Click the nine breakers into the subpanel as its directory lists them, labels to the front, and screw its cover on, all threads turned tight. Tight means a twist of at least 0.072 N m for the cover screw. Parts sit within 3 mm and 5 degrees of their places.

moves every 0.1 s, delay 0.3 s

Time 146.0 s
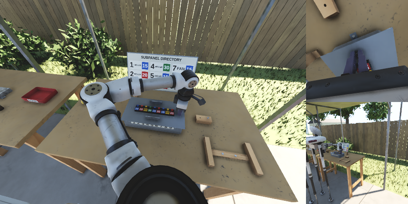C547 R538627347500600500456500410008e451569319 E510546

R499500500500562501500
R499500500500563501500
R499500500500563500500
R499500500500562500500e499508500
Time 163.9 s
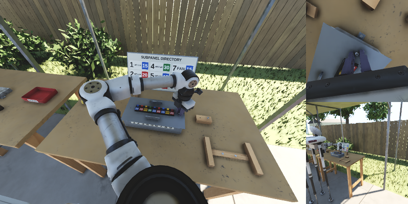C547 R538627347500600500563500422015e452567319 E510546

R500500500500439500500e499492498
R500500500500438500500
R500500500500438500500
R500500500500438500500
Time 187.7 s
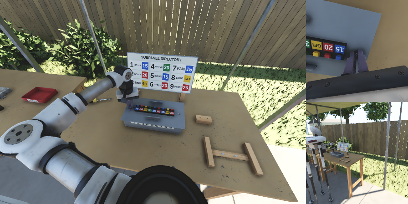C547 R466628360500600500401500487008e420572282 E510546

hold
R500500500500500500500
hold
R500500500500500500510
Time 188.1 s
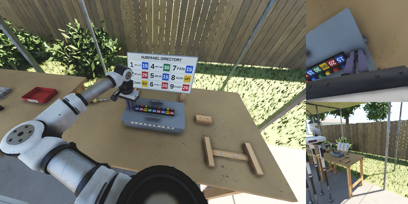C547 R466628360500600500408500540008e420573282 E510546

R500500500500500500507
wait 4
R500500500500496500500e500502500
R500500500500475500500e500501500
R500500500500453500500
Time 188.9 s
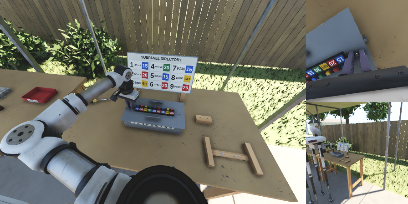C547 R466628360500600500409500540015e420573282 E510546

R500500500500441500500
R500500500500438500500
R500500500500438500500
R500500500500439500500
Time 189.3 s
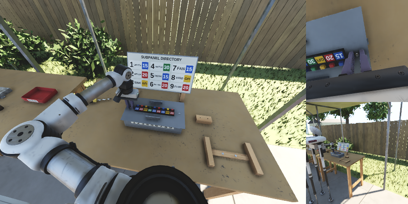C547 R466627360500600500400500507015e420573282 E510546

R500500500500439500500e500498500
R500500500500438500500
R500500500500438500500
R500500500500438500500
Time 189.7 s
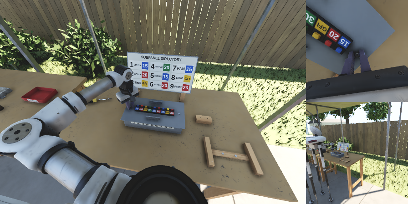C547 R466628360500600500432500426015e420570282 E510546

R500500500500438499500
R500500500500438499500
R500500500500439500500
R500499500500439500500
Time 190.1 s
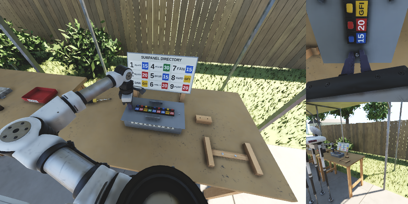C547 R466628360500600500516500401015e420569282 E510546

R500499500500438500500
R500500499500438500500
R500500500500439500500
R500500500500439499500
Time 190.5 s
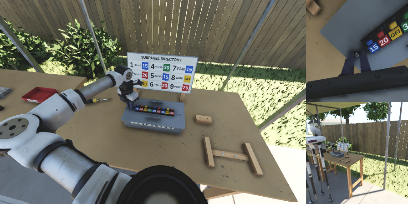C547 R466628360500600500587500451015e420565282 E510546

R500500500500438499500
R500500500500438500500e502492500
R500500500499438500500
R500500500499438500500
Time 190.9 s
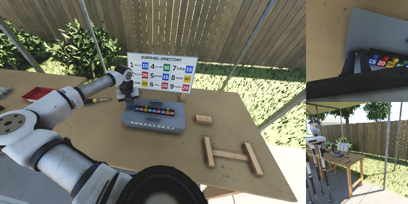C547 R467628360500600500593500537015e421561281 E510546

R500500500500439500500
R500500500500439500500
R500500500500438500500
R500500500500442500500e504489500
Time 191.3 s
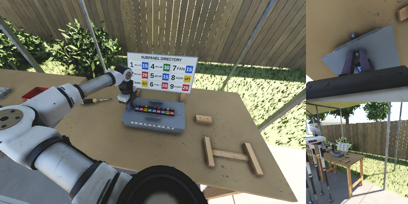C547 R466628360500600500528500596015e422557281 E510546

R501500500500463500500
R500500500
hold
hold
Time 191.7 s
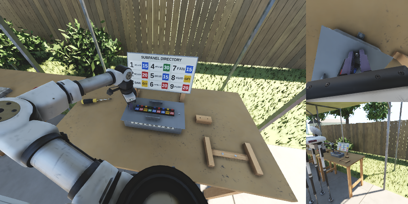C547 R466628360500600500444500583015e424551281 E510546

R500500500500500500485
hold
hold
hold
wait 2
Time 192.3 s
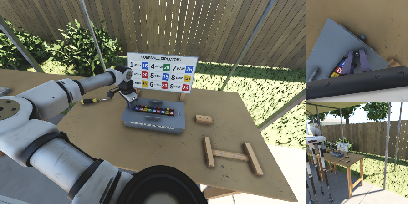C547 R466628360500600500434500575015e424551281 E510546

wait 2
R500500500500514500500
R500500500500537500500
R500500500500554500500
R500500500500561500500
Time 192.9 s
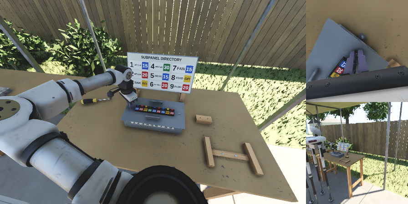C547 R466628360500600500434500575008e424551281 E510546

R500500500500562500500
R500500500500562500500
R500500500500561500500
R500500500500561500500e496513499
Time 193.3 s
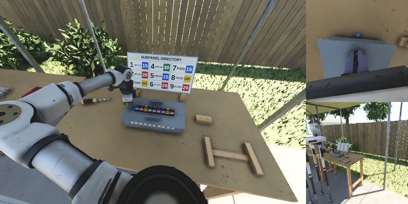C547 R466628360500600500497500600008e423555281 E510546

R500500500500562500500
R500500500500562500500
R500500500500562500500
R500500500500561500500
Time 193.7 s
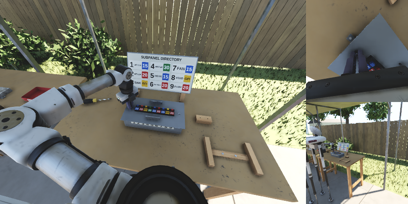C547 R466628360500600500576500565008e422560282 E510546

R500500500500561500500
R500500500500562500500
R500500500500562500500
R500500500500562499500
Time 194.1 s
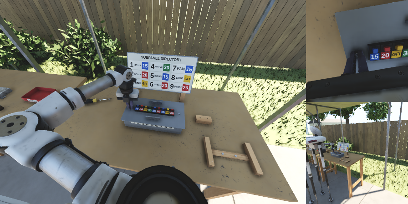C547 R466628360500600500598500481008e421564282 E510546

R500500500500562500500e498510499
R500500500500561500500
R500500500500561500500
R500500500500562500500
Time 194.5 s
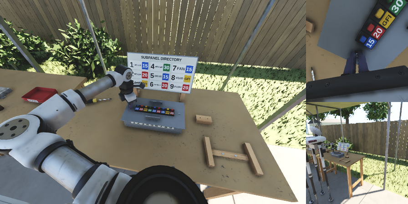C547 R466628360500600500546500411008e420567282 E510546

R500500500500562500500
R500500500500562500500
R500500500500562500500
R500500500500561500500
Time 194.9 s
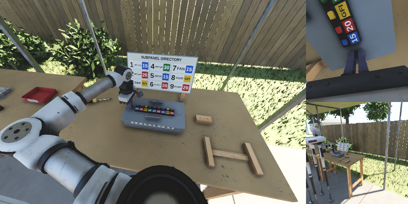C547 R466628360500600500459500409008e420570282 E510546

R500500500500561500500
R500500500500562500500
R500500500500549500500
R500500500500524500500
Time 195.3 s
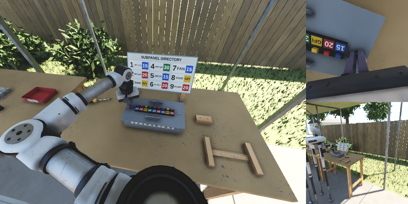C547 R466628360500600500403500475008e420572282 E510546

hold
R500500500500501500500
hold
hold
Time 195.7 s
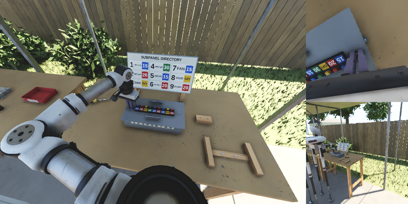C547 R466628360500600500408500540008e420573282 E510546

R500500500500500500510
R500500500500500500507
hold
hold
hold
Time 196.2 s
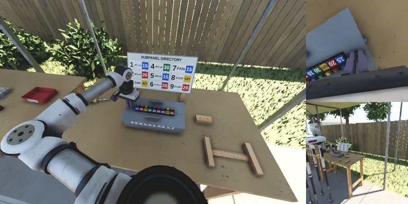C547 R466628360500600500409500541008e420573282 E510546

hold
R500500500500486500500
R500500500500462500500e500500500
R500500500500445500500
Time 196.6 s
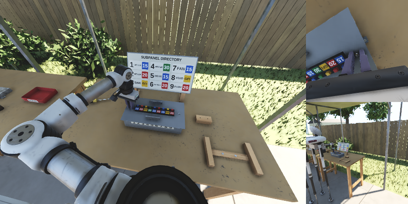C547 R466628360500600500409500541015e420573282 E510546

R500500500500440500500
R500500499500439500500
R500500499500438500500
R500500500500438500500
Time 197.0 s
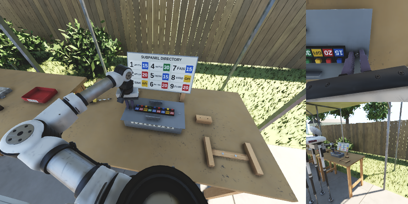C547 R466628360500600500401500485015e420573282 E510546

R500500501500438500500e500498500
R500500500500438500500
R500500500500438500500
R500500500500439500500
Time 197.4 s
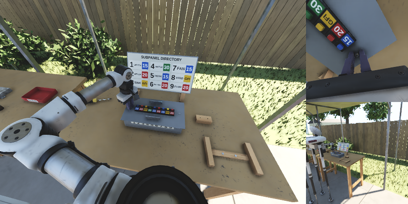C547 R466628360500600500451500413015e420570282 E510546

R500500500500439500500
R500500500500438500500
R500500500500438500500
R500500500500438500500
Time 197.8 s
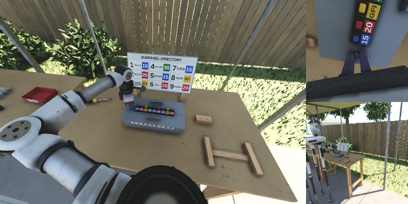C547 R466628360500600500537500407015e420569282 E510546

R500500500500439500500
R500500500500439500500
R500500500500438500500e501494499
R500500500500438500500
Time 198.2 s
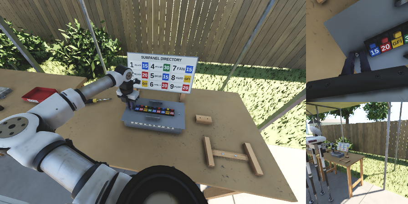C547 R467628360500600500596500472015e421565282 E510546

R500500500500438500500
R500500500500438500500
R500500500500439500500
R500500500500439500500
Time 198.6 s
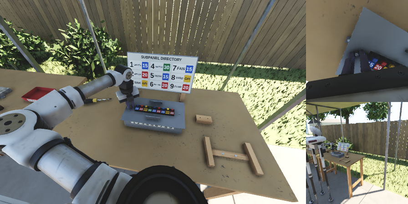C547 R467628360500600500582500557015e421561282 E510546

R500500500500438500500
R500500500500438500500e503490500
R500500500500439500500
R500500500500452500500
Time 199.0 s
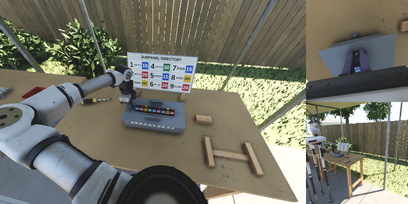C547 R466628360500600500506500600015e423556281 E510546

R501500500500475500500
hold
hold
hold
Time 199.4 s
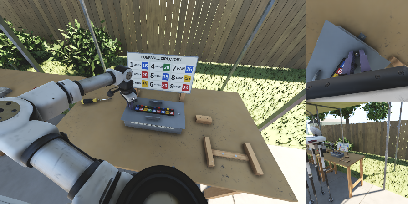C547 R466628360500600500436500577015e424551281 E510546

R499500500500501500485
hold
R500500500
hold
hold
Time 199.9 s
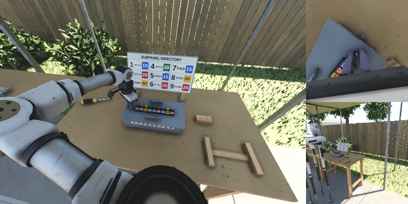C547 R466628360500600500435500576015e424551281 E510546

hold
R500500500500513500500
R500500500500537500500
R500500500500555500500
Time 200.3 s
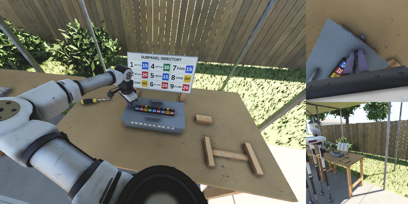C547 R466628360500600500435500576008e424551281 E510546

R501500500500561500500
R501500500500561500500
R501500500500561500500e495515499
R500500499500562500500
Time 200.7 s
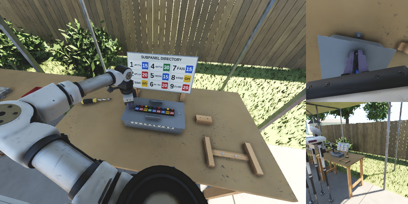C547 R466628360500600500486500599008e423554281 E510546

R500500499500562500500
R500500499500562500500
R501500499500561500500
R500500499500561500500
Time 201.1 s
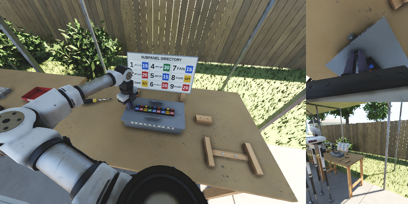C547 R466628360500600500569500573008e422559281 E510546

R500500499500562500500
R500500499499562500500
R500500499499562500500
R500500499500562500500
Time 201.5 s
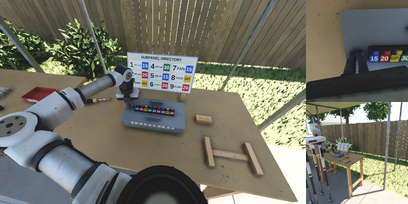C547 R466628360500600501600500492008e421563281 E510546

R500500499500561500500e498510499
R500500499500561500500
R500500499500562500500
R500500500500562500500
